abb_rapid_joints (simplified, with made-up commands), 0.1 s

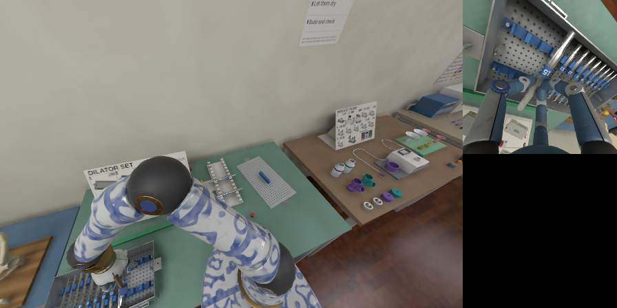R joints -49 36 23 106 -18 33 -10, 240 456 83, 0 15 -99, -2 99 15, 8, tips 0 -18 147, 6 7 143, -6 7 143. Torso joints 580. Base. Camera 17 124 768, 67 -25 -70, -34 -94 0
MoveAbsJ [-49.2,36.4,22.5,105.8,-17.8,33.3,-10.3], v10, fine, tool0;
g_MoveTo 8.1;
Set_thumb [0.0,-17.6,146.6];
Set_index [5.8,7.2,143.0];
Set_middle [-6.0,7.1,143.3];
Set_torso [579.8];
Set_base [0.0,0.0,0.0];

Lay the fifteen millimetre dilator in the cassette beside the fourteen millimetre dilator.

MoveAbsJ [-49.9,37.5,21.8,105.9,-18.5,31.5,-9.6], v80, fine, tool0;
g_MoveTo 0.0;
Set_thumb [0.0,-0.8,137.7];
Set_index [-5.6,-3.0,134.3];
Set_middle [5.7,-3.9,134.4];
